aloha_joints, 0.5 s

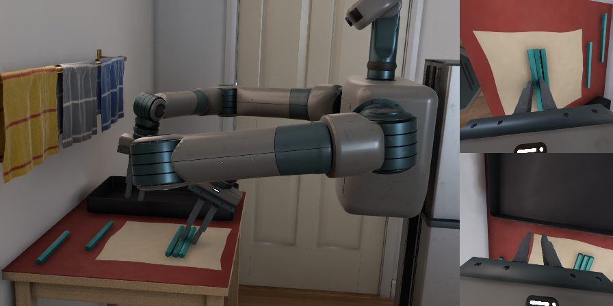R joints 86 32 -86 95 78 -87 -27, 681 -152 78, 17 0 -98, -98 0 -17, 27. L joints 84 13 -101 128 54 -95 26, 492 -10 23, 44 0 -90, 90 0 44, 20. Torso joints 615. Base. Camera 272 1220 539, 10 -97 -23, -99 -11 3
[1.470, 0.232, -1.764, 2.233, 0.946, -1.661, 0.455, 0.15, 1.501, 0.553, -1.505, 1.660, 1.355, -1.525, -0.469, 0.21, 0.615, 0.000, 0.000, 0.000]

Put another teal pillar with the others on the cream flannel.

[1.506, 0.219, -1.716, 2.285, 1.015, -1.709, 0.492, 0.15, 1.501, 0.553, -1.505, 1.660, 1.355, -1.525, -0.469, 0.21, 0.615, 0.000, 0.000, 0.000]
